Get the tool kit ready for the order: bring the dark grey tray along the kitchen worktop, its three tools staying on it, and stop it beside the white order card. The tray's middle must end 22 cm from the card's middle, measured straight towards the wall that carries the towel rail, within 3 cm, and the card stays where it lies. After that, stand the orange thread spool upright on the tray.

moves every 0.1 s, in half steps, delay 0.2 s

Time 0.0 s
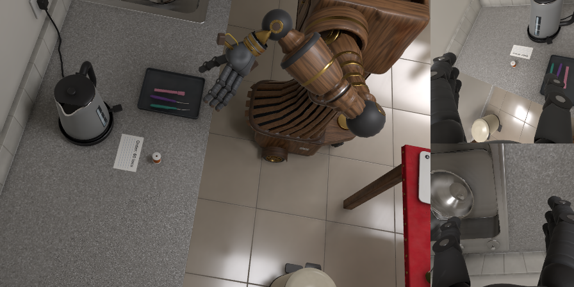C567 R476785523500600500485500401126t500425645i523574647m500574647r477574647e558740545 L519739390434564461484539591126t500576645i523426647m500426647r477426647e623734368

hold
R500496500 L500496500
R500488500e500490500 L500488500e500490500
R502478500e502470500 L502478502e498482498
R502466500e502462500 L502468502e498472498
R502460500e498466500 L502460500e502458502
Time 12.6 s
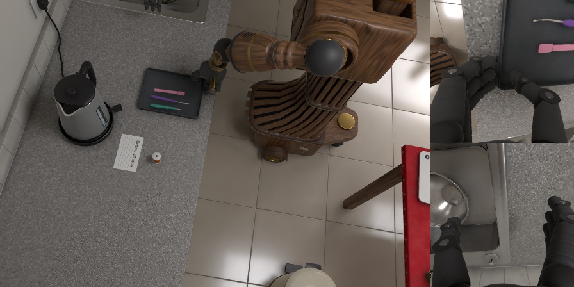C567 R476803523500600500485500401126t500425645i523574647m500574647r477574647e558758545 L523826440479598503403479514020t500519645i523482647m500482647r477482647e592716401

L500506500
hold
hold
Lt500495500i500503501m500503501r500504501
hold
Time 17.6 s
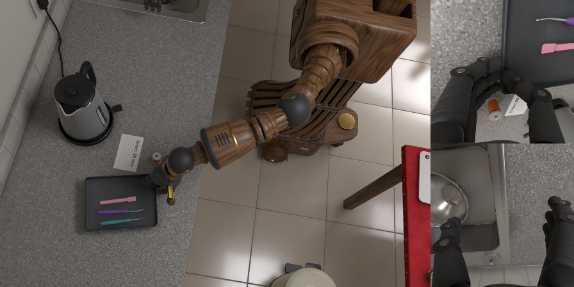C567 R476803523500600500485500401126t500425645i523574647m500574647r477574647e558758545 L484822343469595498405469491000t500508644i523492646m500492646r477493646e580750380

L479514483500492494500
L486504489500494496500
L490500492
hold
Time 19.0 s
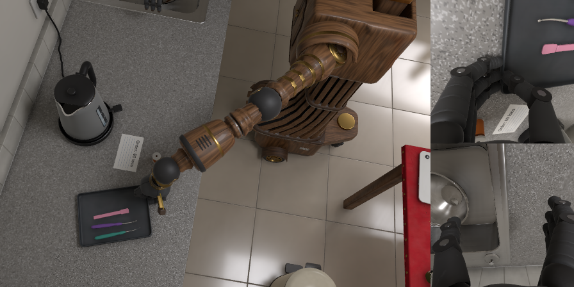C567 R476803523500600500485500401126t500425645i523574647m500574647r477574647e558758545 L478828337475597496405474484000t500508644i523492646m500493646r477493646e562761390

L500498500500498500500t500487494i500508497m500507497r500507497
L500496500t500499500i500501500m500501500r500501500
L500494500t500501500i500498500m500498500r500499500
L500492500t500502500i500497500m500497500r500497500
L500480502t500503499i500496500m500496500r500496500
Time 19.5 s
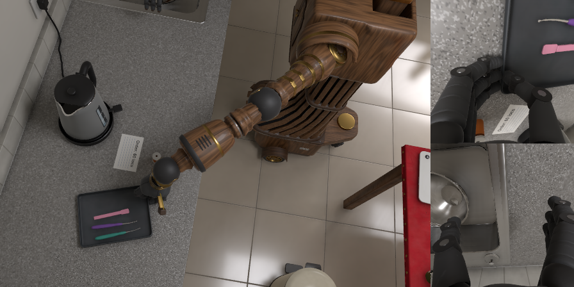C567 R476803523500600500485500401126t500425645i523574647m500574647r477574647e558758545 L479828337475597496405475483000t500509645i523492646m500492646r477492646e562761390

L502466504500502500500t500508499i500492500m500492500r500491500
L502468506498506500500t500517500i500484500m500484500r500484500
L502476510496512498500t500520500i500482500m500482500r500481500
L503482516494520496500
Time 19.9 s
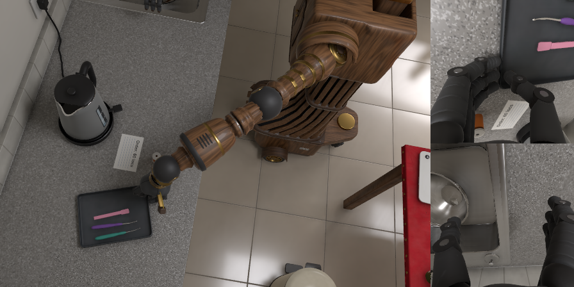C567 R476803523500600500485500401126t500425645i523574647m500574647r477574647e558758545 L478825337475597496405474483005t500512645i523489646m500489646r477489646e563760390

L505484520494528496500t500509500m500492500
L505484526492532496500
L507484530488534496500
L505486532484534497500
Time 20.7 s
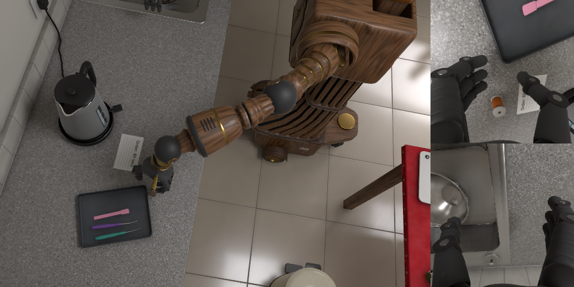C567 R476803523500600500485500401126t500425645i523574647m500574647r477574647e558758545 L480817347477597491406480526045t500532645i523470646m500469646r477469647e570747389

L507486540482532497500
L509488540482532497500
L509488540482530497500
L511490538482530495500
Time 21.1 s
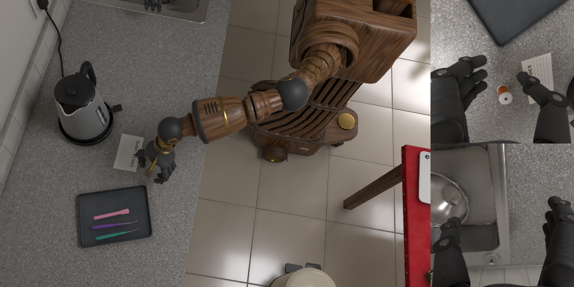C567 R476803523500600500485500401126t500425645i523574647m500574647r477574647e558758545 L481814354476596483413486547045t500532645i523469646m500469646r477469647e577741388

L513492534482532495500
L515494531482532495500
L515496529484530493500
L513496526486526493500
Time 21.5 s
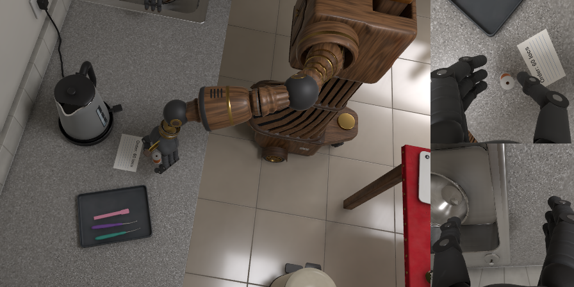C567 R476803523500600500485500401126t500425645i523574647m500574647r477574647e558758545 L484812363474593475428499570045t500532645i523469646m500469646r477469647e582737387

L511496522486522495500
L509498516490516496500
L506498512494512498500
hold
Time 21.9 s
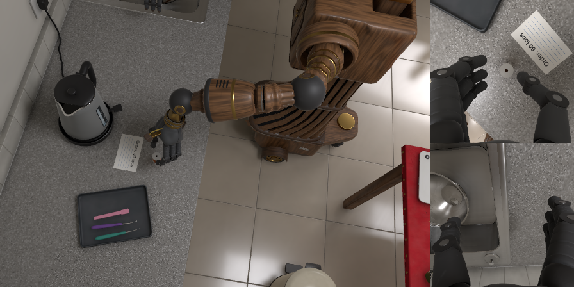C567 R476803523500600500485500401126t500425645i523574647m500574647r477574647e558758545 L486811369472591469444511582045t500532645i523469646m500469646r477469647e585735386

hold
hold
L496520498
L494540496
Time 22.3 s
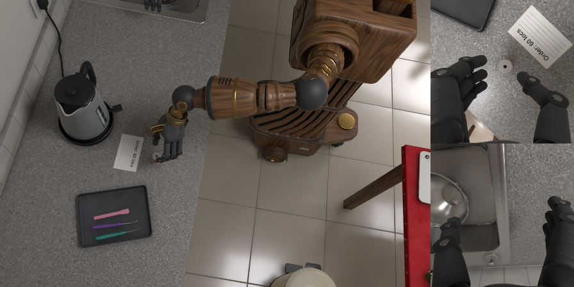C567 R476803523500600500485500401126t500425645i523574647m500574647r477574647e558758545 L487811371471590468449514585045t500532645i523469646m500469646r477469647e587735386

L492548494
L490542494
L492534496
L496526498
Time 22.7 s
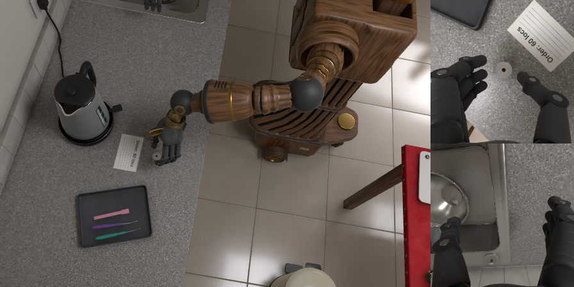C567 R476803523500600500485500401126t500425645i523574647m500574647r477574647e558758545 L486818370471590468449514585045t500532645i523469646m500469646r477469647e584737386

L498514498
hold
hold
hold
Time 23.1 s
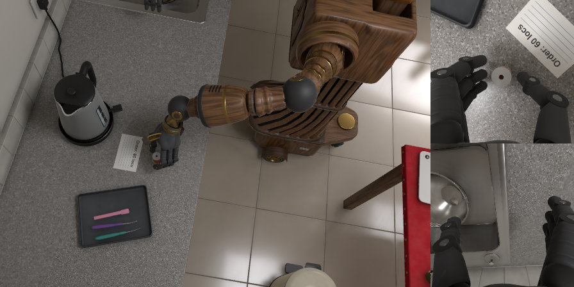C567 R476803523500600500485500401126t500425645i523574647m500574647r477574647e558758545 L484824369471590468449514585045t500532645i523469646m500469646r477469647e581739386

hold
hold
L500498502
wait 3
Lt500492500i500508500m500508500r500508500
Lt500488500i500511500m500511500r500512500
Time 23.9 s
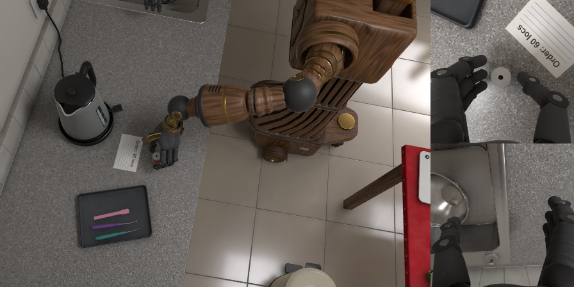C567 R476803523500600500485500401126t500425645i523574647m500574647r477574647e558758545 L484824369471590468449513585045t500532645i523469646m500469646r477469647e581739387

Lt500488500i500511500m500511500r500512500
Lt500488500i500511500m500511500r500512500
Lt500492500r500507500
Lt500496499i500501500m500502500r500502500
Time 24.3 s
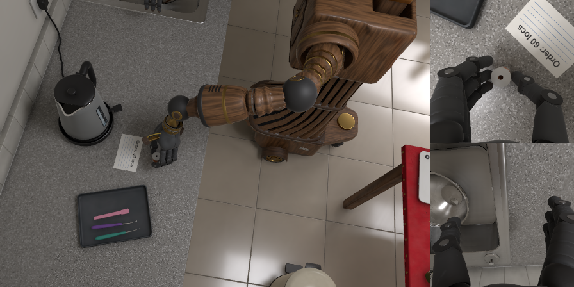C567 R476803523500600500485500401126t500425645i523574647m500574647r477574647e558758545 L484824369471590468449514585025t500522645i523479646m500480646r477480647e581739387

Lt500497500i500502500m500502500r500503500
Lm500501500r500501500
Lt500493498i500504499m500504499r500504499
Lt500489496i500505499m500506498r500505498
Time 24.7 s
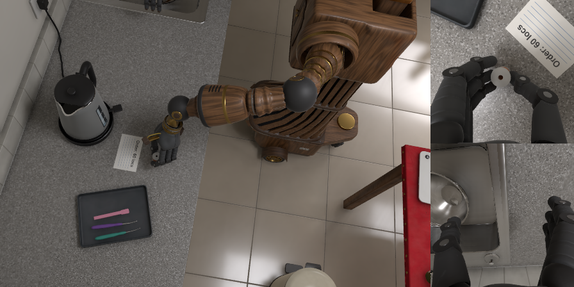C567 R476803523500600500485500401126t500425645i523574647m500574647r477574647e558758545 L484824369471590468449514585015t500517645i523484646m500484647r477485647e581739387

L504490502t500488494i500505498m500507497r500506497
L506472504t500489495i500505498m500509497r500505498
L508460506t500491496m500511497
L510460506t500492497
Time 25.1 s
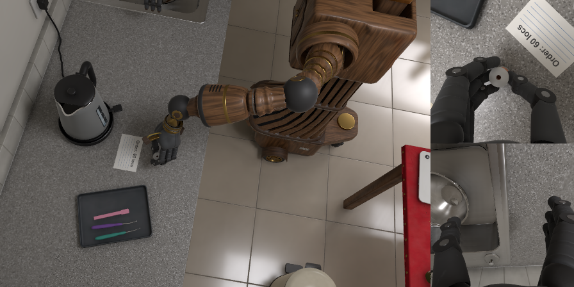C567 R476803523500600500485500401126t500425645i523574647m500574647r477574647e558758545 L485822369471590468449513585012t500512643i523489645m500482647r477490645e581738386

L508472504m500513496
L502488502
Li500501500m500512496
hold
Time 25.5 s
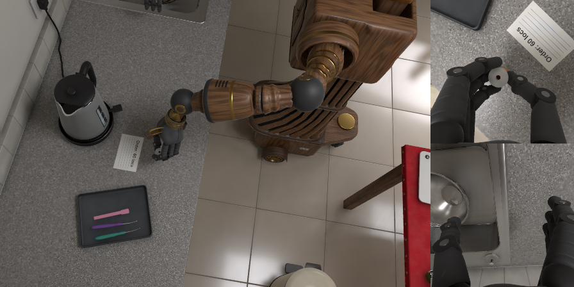C567 R476803523500600500485500401126t500425645i523574647m500574647r477574647e558758545 L486815370471590468449513585012t500512644i523491644m500483647r477493644e585736386

hold
L489496480500502498500
L474494459500504498500
L462492441500508500500
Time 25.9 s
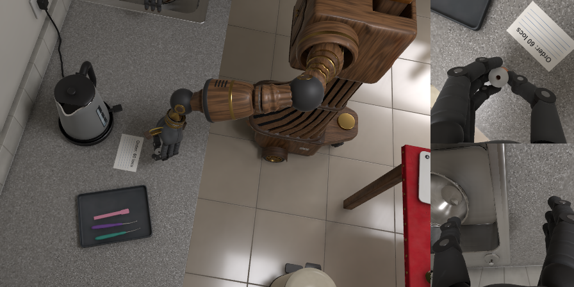C567 R476803523500600500485500401126t500425645i523574647m500574647r477574647e558758545 L486815370471590468449514585012t500512644i523491644m500483647r477493644e584736386

L455490428500512502500
L455488418500510502500
L459488415500508500500
L467494421
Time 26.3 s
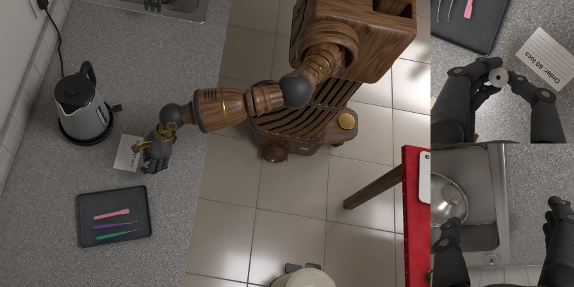C567 R476803523500600500485500401126t500425645i523574647m500574647r477574647e558758545 L477814356470591471455513588012t500512644i523491644m500483647r477493644e578738389

L475502429498502502500
L484516447498502502500
L493528464
L495532482
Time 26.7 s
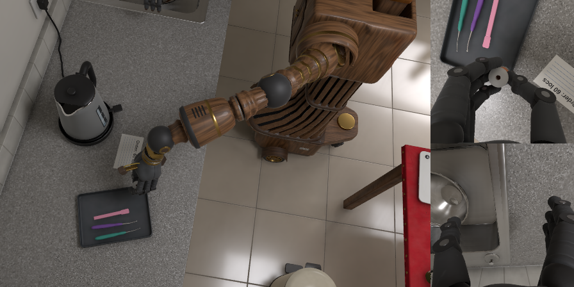C567 R476803523500600500485500401126t500425645i523574647m500574647r477574647e558758545 L470814340469591472457513589012t500512644i523491644m500483647r477493644e566747393

L498532494
L498526498
L500518500
L500510500
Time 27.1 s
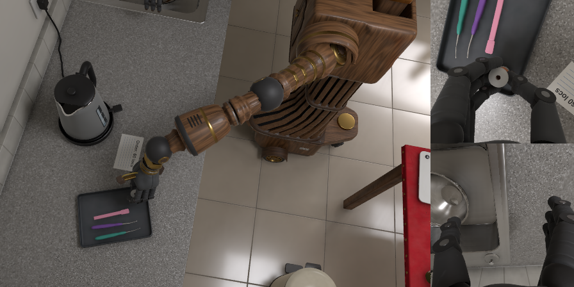C567 R476803523500600500485500401126t500425645i523574647m500574647r477574647e558758545 L469820336469591472458514590012t500512644i523491644m500483647r477493644e562753393

hold
L500498500t500493497m500513495
hold
Lt500495498m500510497
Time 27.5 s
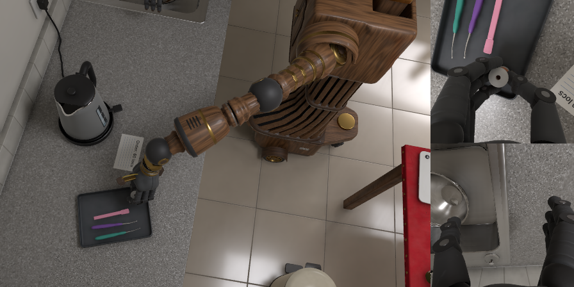C567 R476803523500600500485500401126t500425645i523574647m500574647r477574647e558758545 L469823336469591471458514590012t500512644i523491644m500483647r477493644e561755393

Lt500498499m500503499
Lt500501500i500499500m500499500r500499500
Lt500502500i500497500m500497500r500498500
Lt500503500i500496500m500497500r500496500
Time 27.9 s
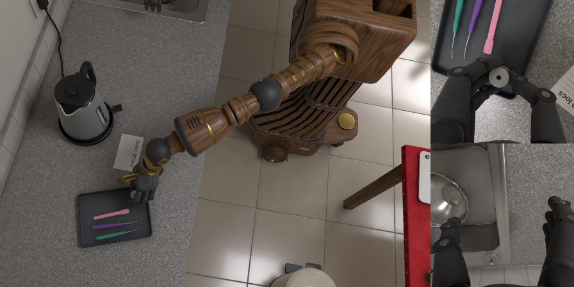C567 R476803523500600500485500401126t500425645i523574647m500574647r477574647e558758545 L469823336469591471458514590013t500513644i523491644m500482647r477493644e561755393

Lt500504500i500495500m500496500r500495500
Lt500513501i500486502m500489500r500485502
Lt500516501i500483502m500489500r500481502
Lt500514501i500485502
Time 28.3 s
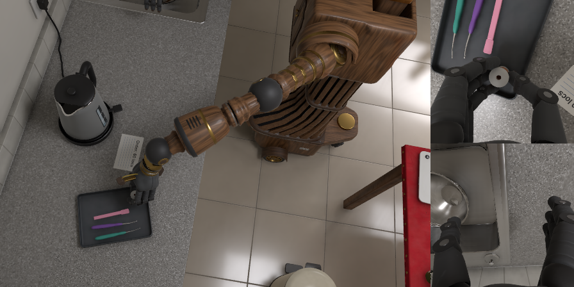C567 R476803523500600500485500401126t500425645i523574647m500574647r477574647e558758545 L469823336469591471458514590019t500516644i523488644m500479647r477489644e561755393

Lt500509500i500491501m500497499r500490501
hold
Li500498500
L502496500
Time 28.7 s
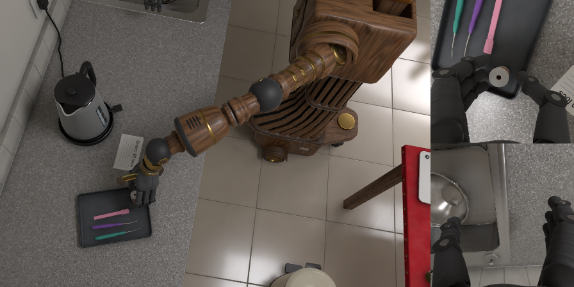C567 R476803523500600500485500401126t500425645i523574647m500574647r477574647e558758545 L469823336469591471458514590044t500531645i523471646m500469647r477471646e561755393

L506480502t500502500i500499500r500499500
L510462506t500501500
L516448507
L524444511
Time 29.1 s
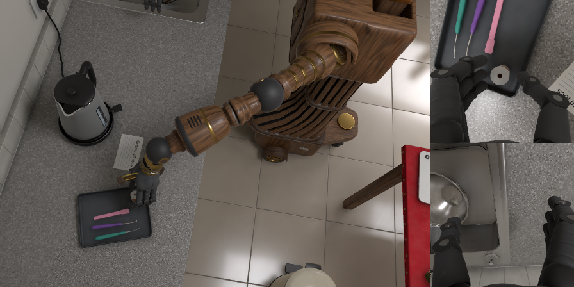C567 R476803523500600500485500401126t500425645i523574647m500574647r477574647e558758545 L470820336469591471458514590045t500532645i523470646m500470646r477470646e562753393

L535442517
L545440522
L549444522
L545452520
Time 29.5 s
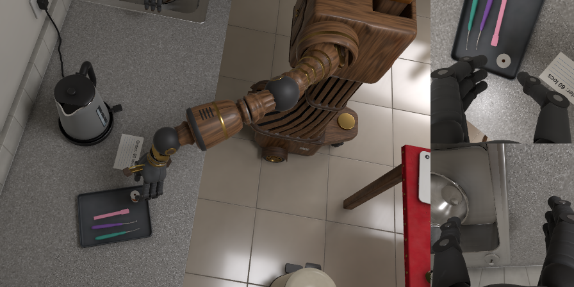C567 R476803523500600500485500401126t500425645i523574647m500574647r477574647e558758545 L476808339468590471458514590045t500533645i523470646m500470646r477469646e571745390

L533466515
L520476511
L510488506
hold
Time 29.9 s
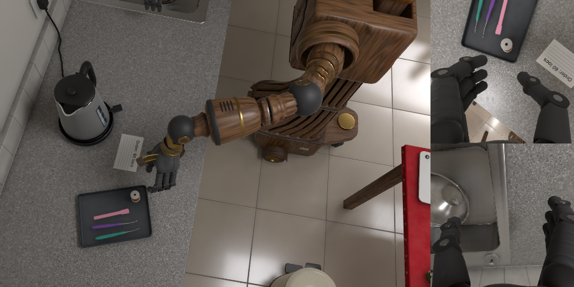C567 R477802523500600500485500401126t500425645i523574647m500574647r477574647e558758545 L484799343468590471458514590045t500533645i523470646m500469646r477469646e584739384

hold
hold
hold
hold
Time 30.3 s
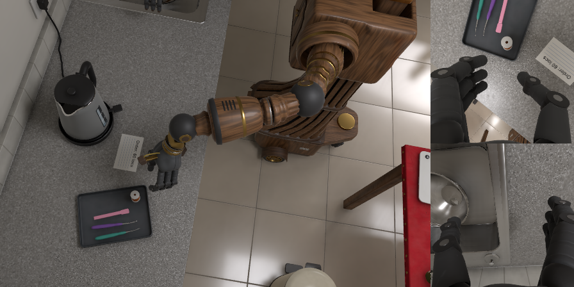C567 R476803523500600500485500401126t500425645i523574647m500574647r477574647e558758545 L485798344469590471458514590045t500533645i523470646m500469646r477469646e586739383

hold
hold
hold
hold
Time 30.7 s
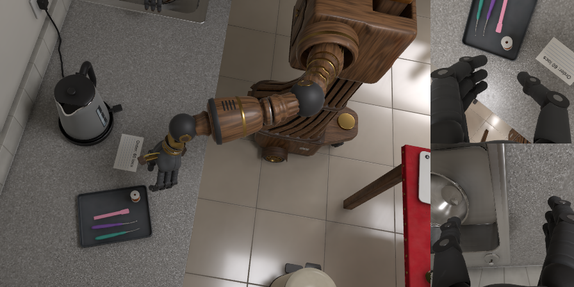C567 R476803523500600500485500401126t500425645i523574647m500574647r477574647e558758545 L485798344469591471458514590045t500533645i523470646m500469646r477469646e585739384

done
